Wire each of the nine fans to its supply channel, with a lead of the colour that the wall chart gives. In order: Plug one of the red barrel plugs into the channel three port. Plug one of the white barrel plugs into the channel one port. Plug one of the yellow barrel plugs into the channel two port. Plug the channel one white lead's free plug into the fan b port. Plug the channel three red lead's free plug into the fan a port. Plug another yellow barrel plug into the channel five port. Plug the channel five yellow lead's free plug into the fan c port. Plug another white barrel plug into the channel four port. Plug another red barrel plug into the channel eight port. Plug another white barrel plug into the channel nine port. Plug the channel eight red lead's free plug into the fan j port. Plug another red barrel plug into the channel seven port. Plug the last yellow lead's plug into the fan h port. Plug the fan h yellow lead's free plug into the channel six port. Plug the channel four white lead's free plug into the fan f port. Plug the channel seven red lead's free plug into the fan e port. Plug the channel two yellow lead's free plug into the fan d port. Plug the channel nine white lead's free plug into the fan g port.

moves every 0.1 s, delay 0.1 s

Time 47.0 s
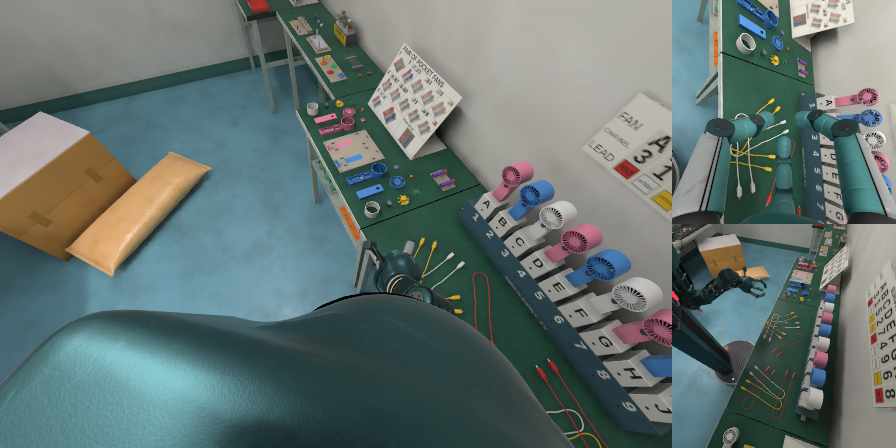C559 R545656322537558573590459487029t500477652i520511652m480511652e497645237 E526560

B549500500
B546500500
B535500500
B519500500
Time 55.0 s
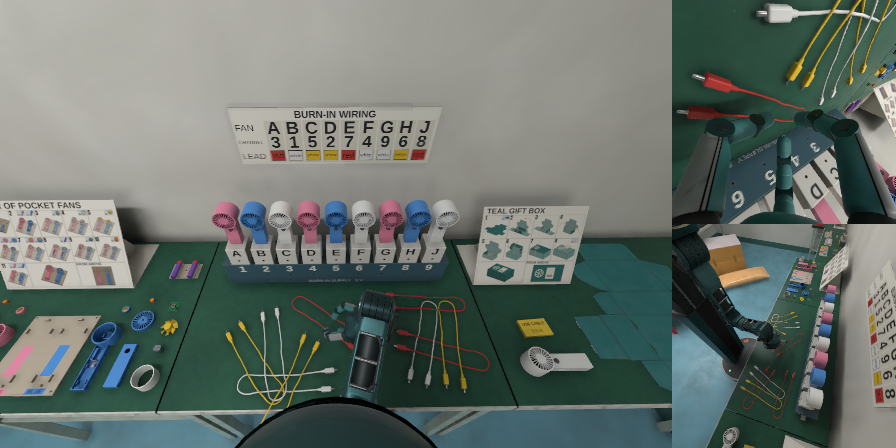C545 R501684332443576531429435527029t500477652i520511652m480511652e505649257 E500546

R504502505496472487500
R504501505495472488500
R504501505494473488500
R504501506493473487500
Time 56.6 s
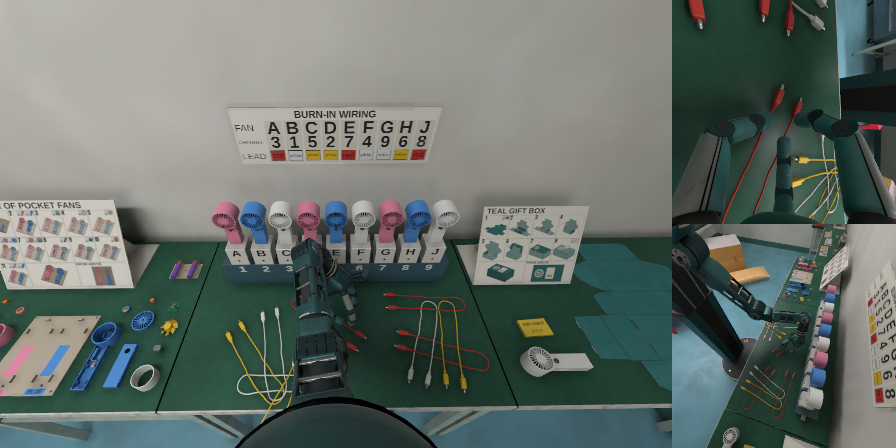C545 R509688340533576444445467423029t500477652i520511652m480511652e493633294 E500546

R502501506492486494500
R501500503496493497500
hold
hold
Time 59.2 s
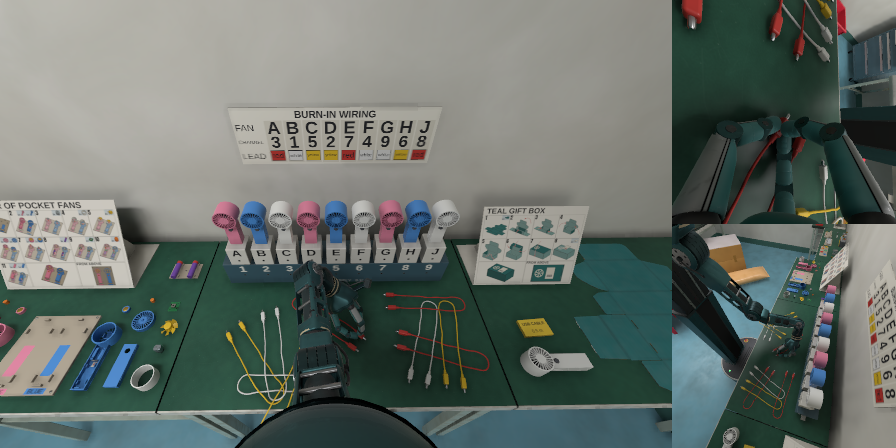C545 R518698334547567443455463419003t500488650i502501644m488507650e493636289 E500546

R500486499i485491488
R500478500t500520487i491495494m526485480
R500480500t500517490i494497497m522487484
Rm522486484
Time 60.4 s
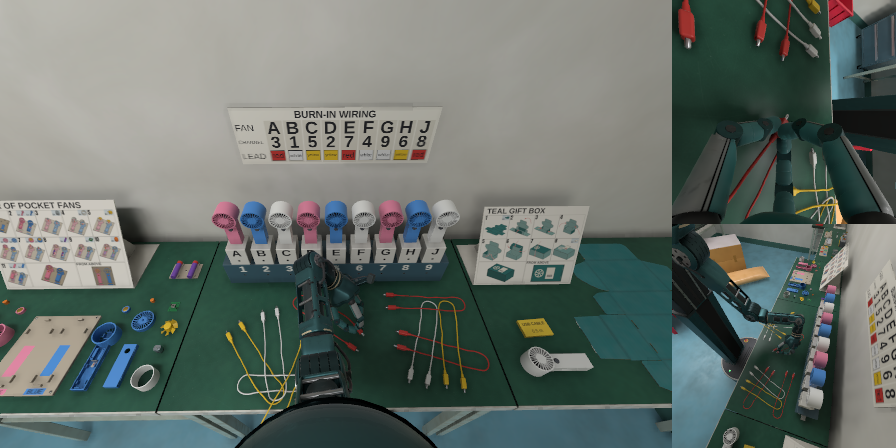C545 R516689334538574445448469421002t500487650i501500643m488507650e494638286 E500546

R487496506518523508500m522485483
R486497507518524509500m522484483
R486497507517524509500t499518489m521484483
R486497507516525509500m521484483
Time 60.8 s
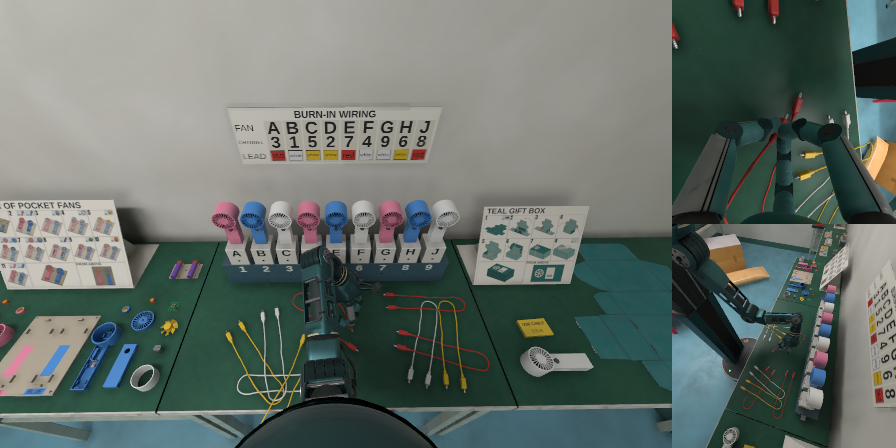C545 R510688337512590459426480435002t500487650i501500643m488507650e497640284 E500546

R485497507516525510500m521484483
R485498507515525510500t499518489i495497498m521484483
R485498507514526511500t499518489m521483483
R484498508514526511500t499518489m521483483
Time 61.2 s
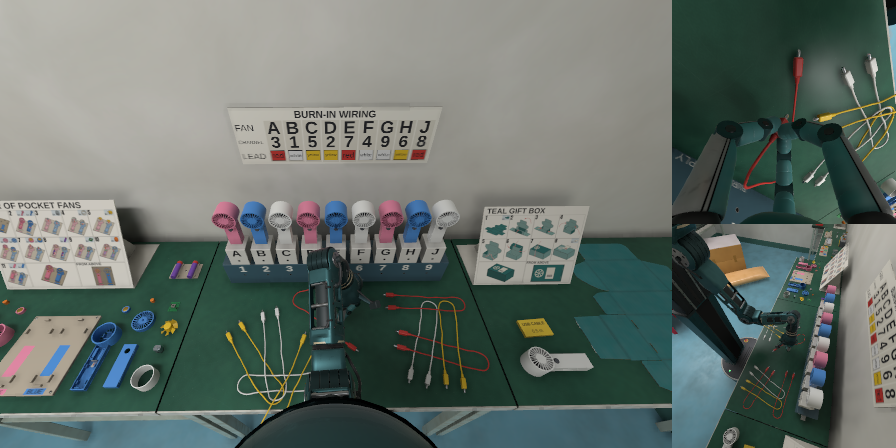C545 R503687341487597482410481462002t500487650i501500643m488507650e498642280 E500546

R484498508513526512500t499518489i495496497m521483483
R484499507512526512500t499518489i495496497m521483483
R485499507511526513500t499518489i495496497m521483483
R485499507510526514500t499518489i495496497m521483483
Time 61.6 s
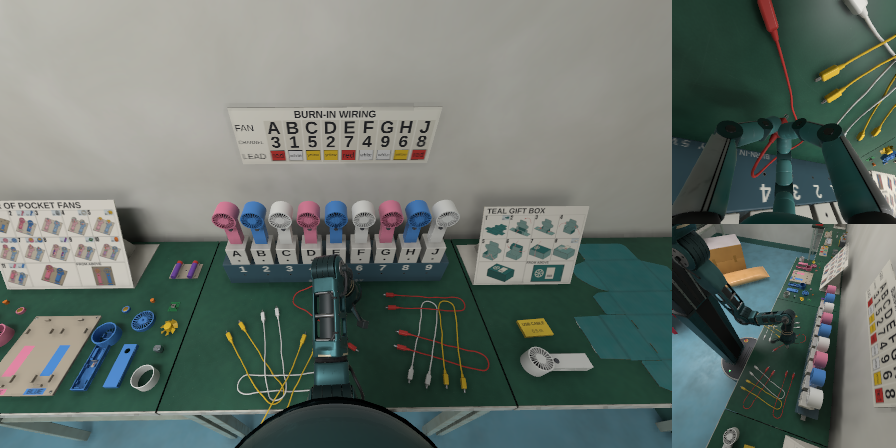C545 R495686345469594510405469493002t500487650i501501644m488507650e499644274 E500546

R485498507508527515500t499518489i496496497m521483483
R485499507507527515500t499518489i496496497m521482483
R486499508507527515500t499518489i496496498m521482483
R486499508506526516500t499518489i496496498m521482483
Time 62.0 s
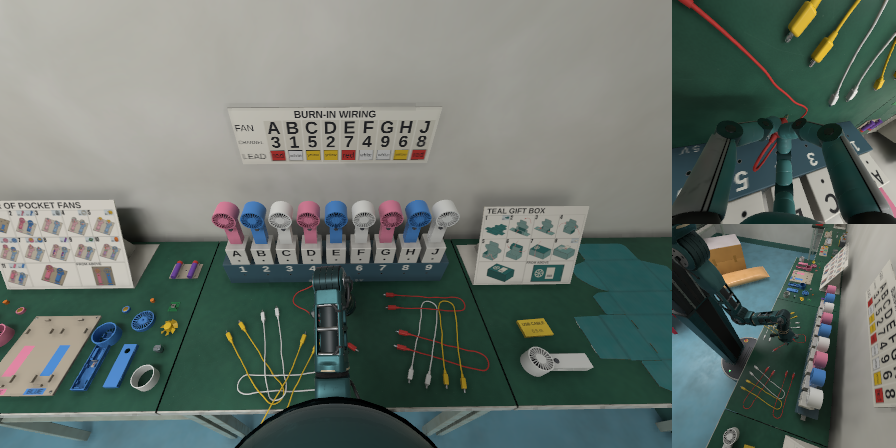C545 R488685348459584536417449524002t500487650i501501644m488507650e500646268 E500546

R486499507504526517500t499519489i496497498m521482483
R485499507503526517500t499519489i496497498m521482483
R486500507503526517500t499519489i496497498m521482483
R486500507502526517500t499519488i496497498m521482483
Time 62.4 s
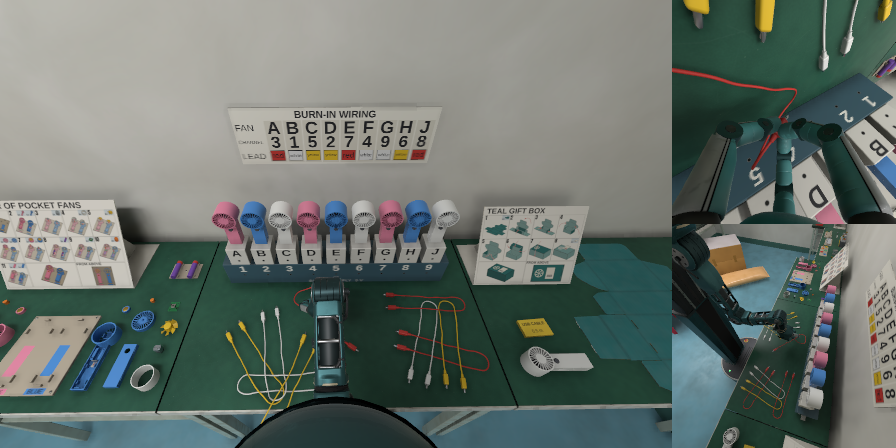C545 R482685352459571558446430547002t500487651i501501644m488507650e500648263 E500546

R486500507501526518500t499519488i497497498m521482483
R486500507501526519500t499519488i497497498m521482483
R487500506500525519500t499519488i497497498m521482483
R487501506499525519500t499521487i495496497m522481481
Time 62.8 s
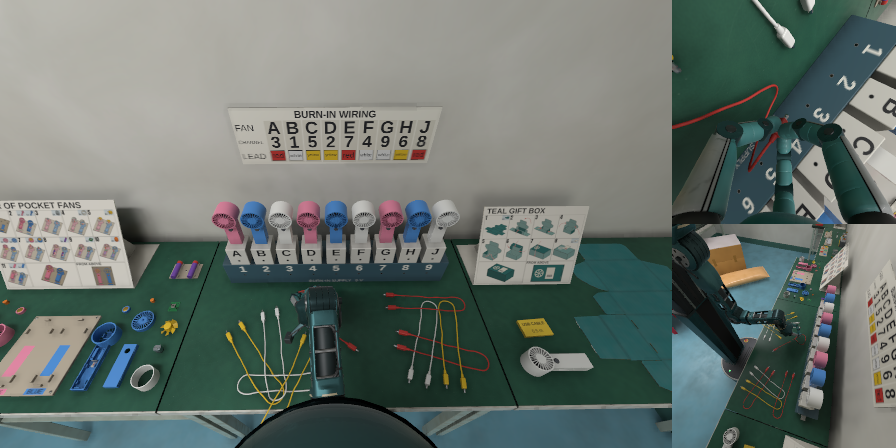C545 R476684356468559574487420559002t500487650i501501644m488507650e499649259 E500546

R487501506499525519500t499520488i496497498m521481482
R487501506499524519500t499519488i497497499m521481483
R488501506498524520500t499519488i497497499m521481483
R489502505498524521500t499519488i497497499m521481483
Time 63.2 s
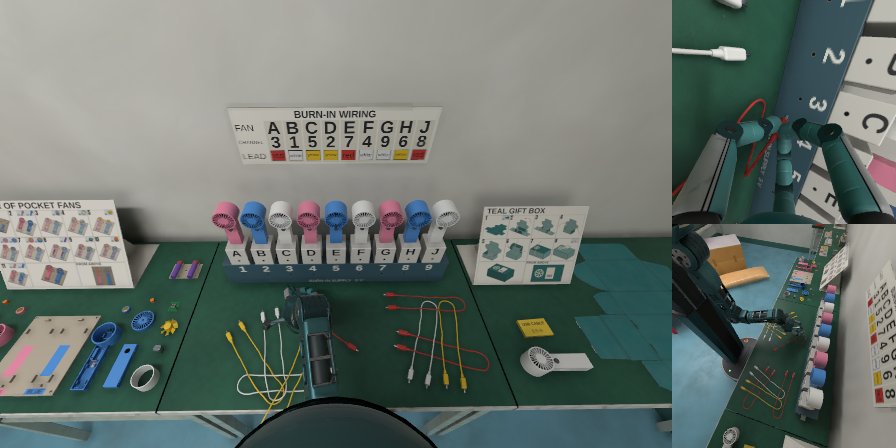C545 R471684359482553583530423556002t500487650i501501644m488507650e498649257 E500546

R489503505498523521500t499520487i498497498m521481482
R489503505498523520500t499521486i496496497m522480480
R489502505498522520500t499520487i497497498m521480481
R491502504498520519500t499522486i495495497m524479479
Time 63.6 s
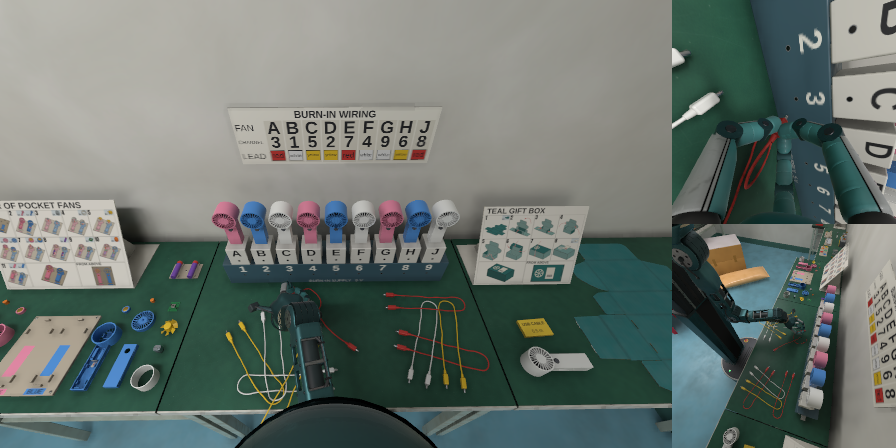C545 R467685361496553585569440541002t500487650i501501643m488507651e498649256 E500546

R493502503498516516500t499521486i496496498m522480480
R496501502499510510500t499520487i498497499m521480481
R498500501t499520487i498497499m520480482
Rt499520487i499497499m520480482
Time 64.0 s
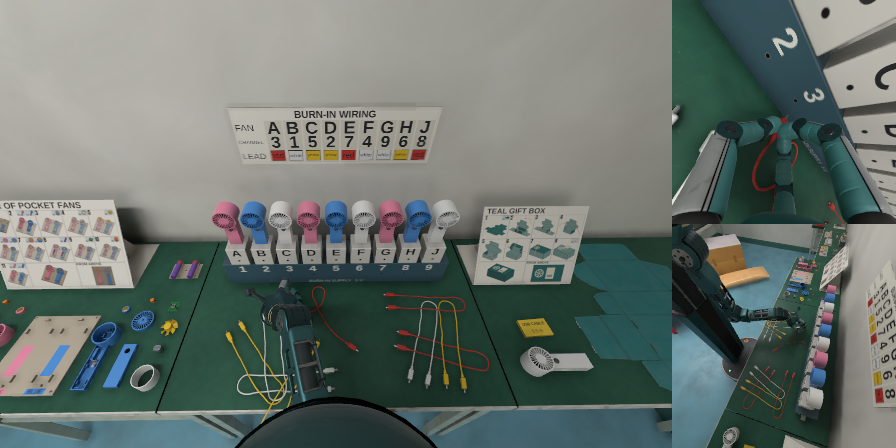C545 R464686363504555583588459523002t500487650i501501644m488507650e497649256 E500546

R500500500t499520488i499498500m520480482
Rt499520487i499498500m521480482
R501500505t499520488i498497500m521480482
R501500512t499520487i498497499m520480482
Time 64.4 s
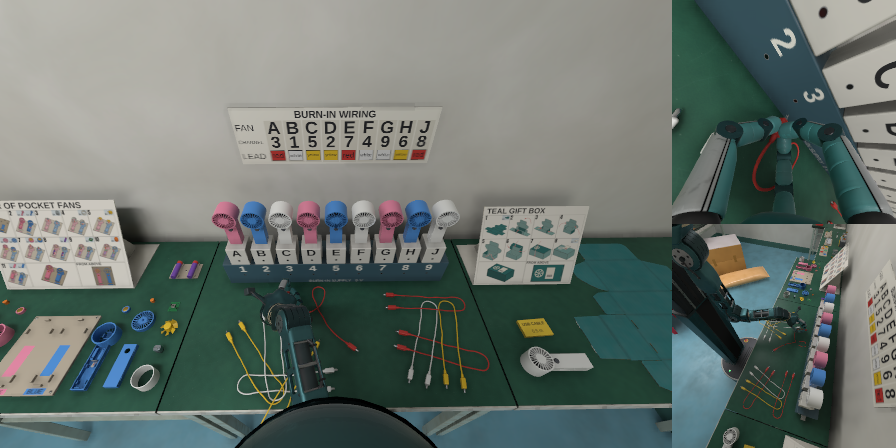C545 R464686363504555583589459523002t500488650i502501644m488507650e497649256 E500546

R500500517499500500500t499520487i498497499m520480482
R500501516t499520487i498497499m520480482
R500500513t499520487i498497499m520480482
R500500509t499520487i498497499m520480482
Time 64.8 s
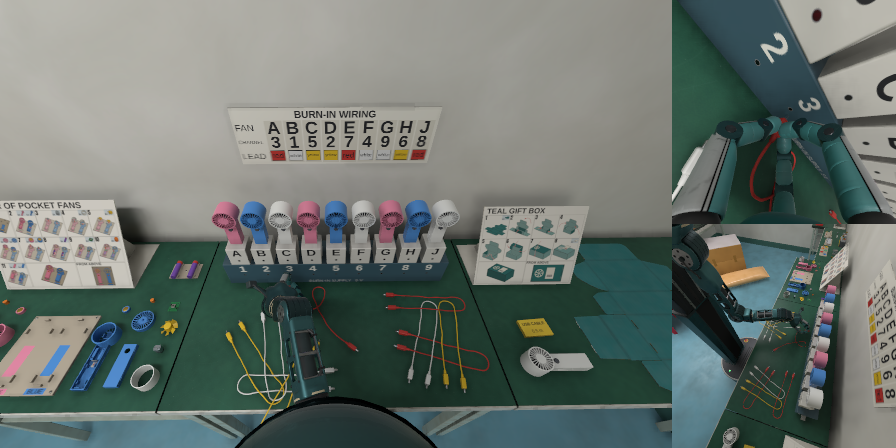C545 R464687369504556583589460523002t500488650i502501644m488507650e495648261 E500546

R500500506t499520487i498497499m520480482
R500502504t499520487i498497499m520480482
R500502504t499520487i498497498m520480482
R500500506t499521486i496496497m522479480
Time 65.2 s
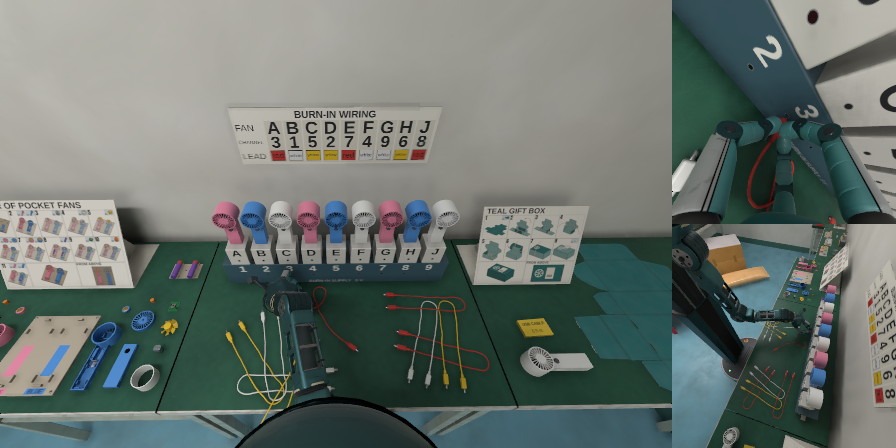C545 R464687372504556583589460523002t500488650i502501645m488507650e495647264 E500546

R500499507t499524484i493494495m525477477
Rt499526481i490492492m528476472
Rt499527481i488492491m529475471
Rt499527481i489492491m529475471
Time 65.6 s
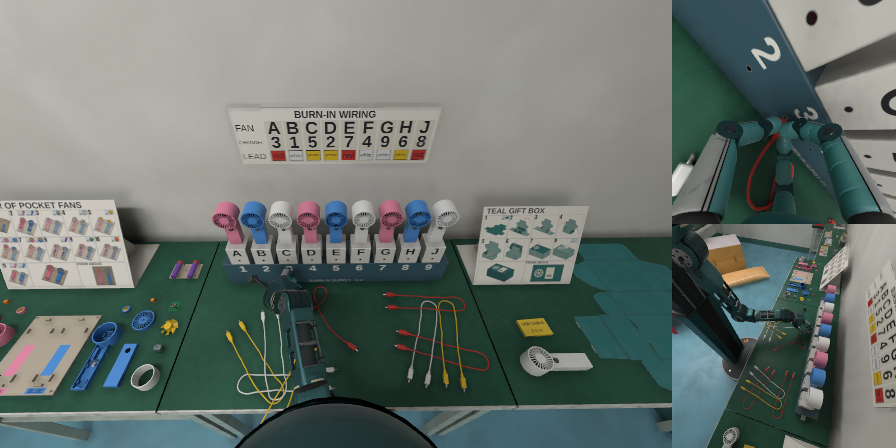C545 R464687373504556583589460523001t500488650i501501644m489507650e495647266 E500546

Rt499525483i489492491m529475471
R500500506t499525483i489492491m529475471
R500501509t499525482i489492491m529475471
R500500511t499526482i489492491m529475471
R500500513t499526482i489492492m529475471
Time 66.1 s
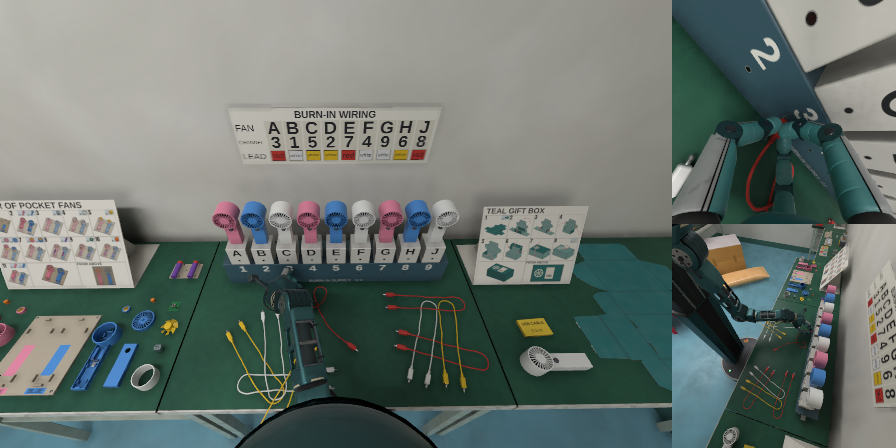C545 R463687374504556583589460523001t500488650i501501644m489507650e494647267 E500546

R500501513t499525483i490492492m529475471
Rt499525483i490492492m529475472
R501501507t500524484i483490485m531482474
R501501503
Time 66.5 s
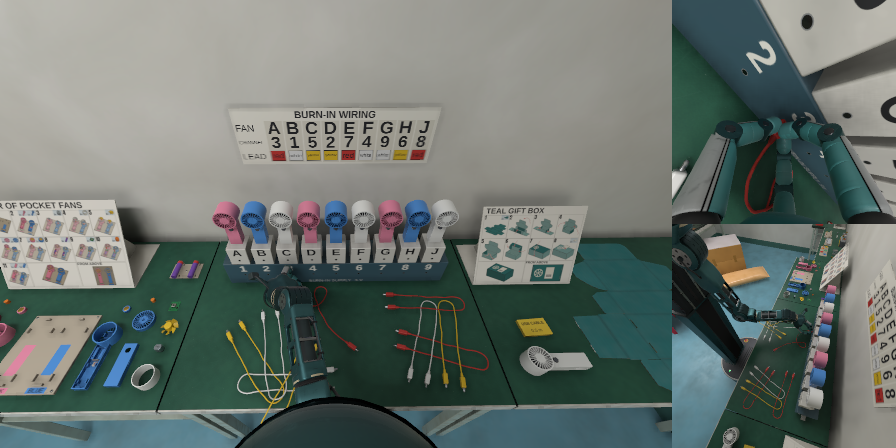C545 R463687375504556583589460523001t500488650i501501644m489507650e494646269 E500546

R501501500
R501501498
R501501497
R501501497
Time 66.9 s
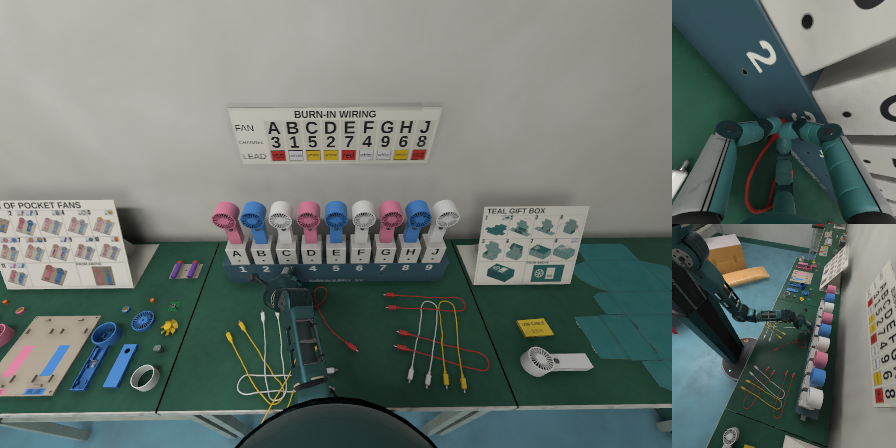C545 R464687374504556583589460523001t500488650i501501644m489506650e495647266 E500546

hold
hold
R500501499t500513493i491495493m517490489
R500501500t500500499i499500500m501500500
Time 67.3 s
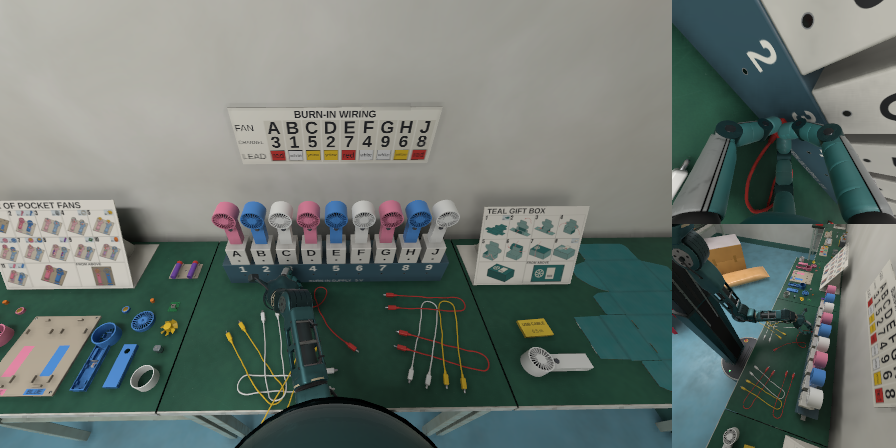C545 R464687374504555583589460523001t500488650i501500643m489507650e495647266 E500546

Rt500499500i501500500m499500500
Rt500499500i502501501m499501500
Rt500499499i503502500m499501499
Rt500498499m498501499
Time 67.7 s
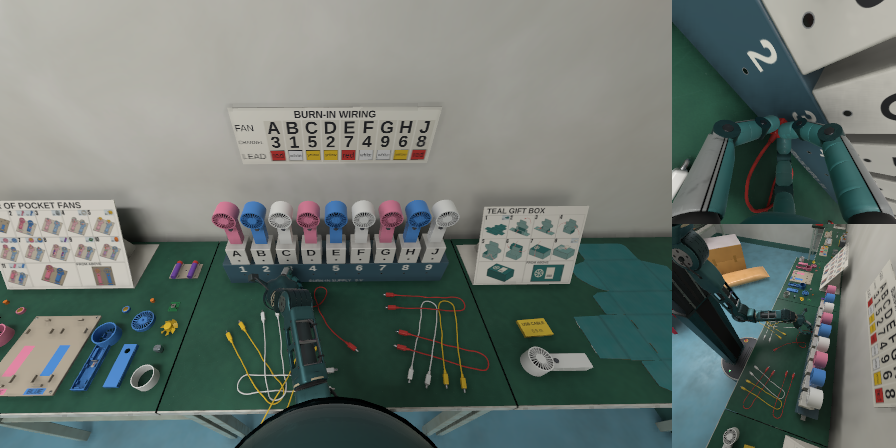C545 R463687374504556583589460523005t500485650i502501644m487508651e494647266 E500546

Rt500497500i503502501m498501500
Rm498501500
R500499499t500498501i506504503m498501501
R500498497t500497501i510506505m497502501
R500495493t500496502i511506506m497502502
